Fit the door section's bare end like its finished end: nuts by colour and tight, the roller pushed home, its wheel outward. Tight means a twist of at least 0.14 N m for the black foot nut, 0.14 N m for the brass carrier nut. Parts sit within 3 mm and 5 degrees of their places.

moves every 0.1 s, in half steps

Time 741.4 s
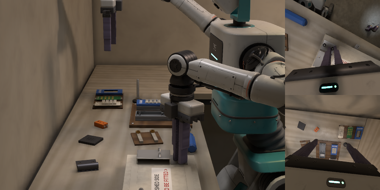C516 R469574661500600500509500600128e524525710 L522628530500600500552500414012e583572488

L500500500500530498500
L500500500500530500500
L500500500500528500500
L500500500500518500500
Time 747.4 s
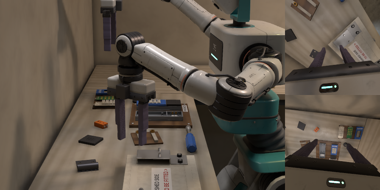C516 R469574661500600500509500600128e524525710 L487617540501600500585499447061e545574499

Re500496500 L388502498498412504500e433474547
L390508498498416504506
L406528501500428502500
L428546500500442502500
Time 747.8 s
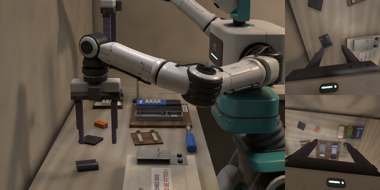C516 R469574661500600500509500600128e524524710 L465619540501600500600499505077e531570511

L458552500500466504500
L482546499500488504500
L496528500
L498510500
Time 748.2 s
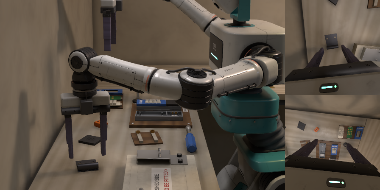C516 R469574661500600500509500600128e524524710 L459628540500600500598500520077e528573514

hold
hold
L502514498500498500500
L502526498
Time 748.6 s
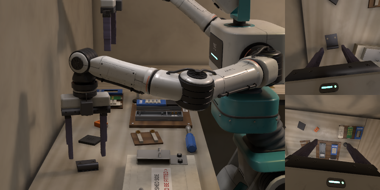C516 R469574661500600500509500600128e524524710 L459629540500600500598500521077e528574513

L500534498
L500534498
L500530498
L500520500
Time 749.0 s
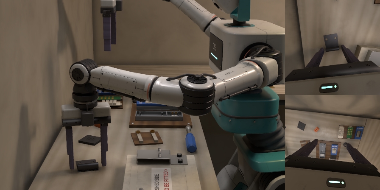C516 R469574661500600500509500600128e524524710 L459636539500600500598500521077e529577513

L500510500
hold
hold
L500500500502500500460
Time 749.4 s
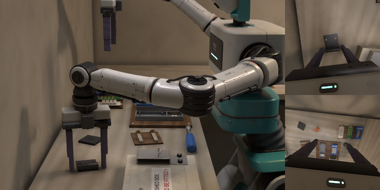C516 R469574661500600500509500600128e524524710 L459637540500600500598500521077e529577513

L500500500502500500460
L500500500500500500460
hold
hold
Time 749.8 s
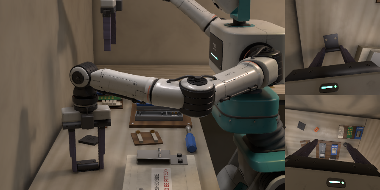C516 R469574661500600500509500600128e524524710 L459637539500600500598500521057e529577513

L500500500500500500460
L500500500500500500490
L500500500500500500490
L500500500500500500490
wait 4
L500480500
L500458500
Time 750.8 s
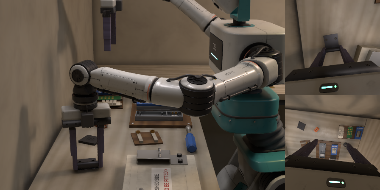C516 R469574661500600500509500600128e524524710 L459635539500600500598500521058e529577513

L502430502500504500500
L510414501500512500500
L528420497500536500500
L546442494500562500500
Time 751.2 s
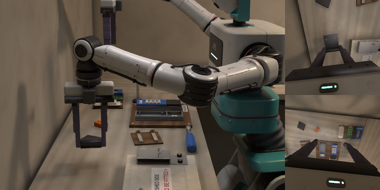C516 R469574661500600500509500600128e524524710 L463619539499600500600501502058e530571512

L556470495500576500500
L560490495500580498500
L562500495500582498500
L560498495500580498500
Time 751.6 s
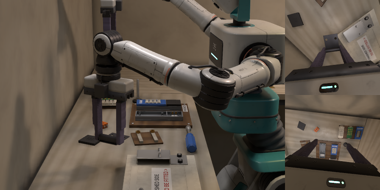C516 R469574661500600500509500600128e524524710 L476616538499600500583501444058e538570504

L560498495500580498500
L560498495500580498500
L560498495500580498500
L558498495500580498500
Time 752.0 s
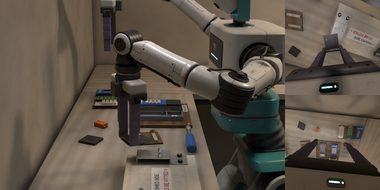C516 R469574661500600500509500600128e524524710 L489616537499600500537500407058e548571498

L552500497500574498500
L544502496500562498500
L530514498500542498500
L516524499500522498500
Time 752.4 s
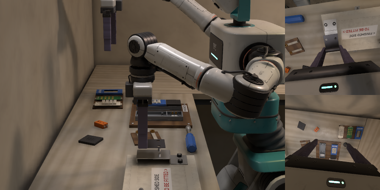C516 R469574661500600500509500600128e524524710 L498618536500600500497500400058e555572494

L506518498
hold
hold
hold
L498500502
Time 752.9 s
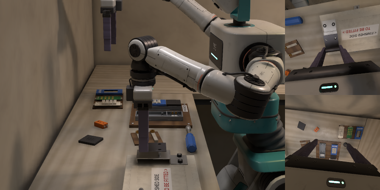C516 R469574661500600500509500600128e524524710 L498620536501600500496500400058e556573494

L498504500
L500508500500502502500
L500508500
L500508500
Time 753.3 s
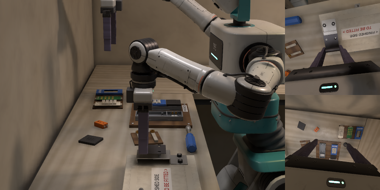C516 R469574661500600500509500600128e524524710 L498621536500600500495500400058e557573494

L500508500
L500510500
L500510500
L500508500
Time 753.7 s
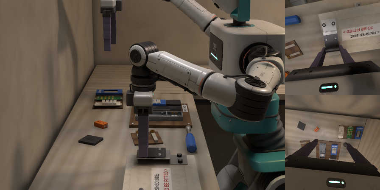C516 R469574661500600500509500600128e524524710 L498623536500600500495500400058e557573493

L500508500
L500506500
hold
hold
L500502500500500500514
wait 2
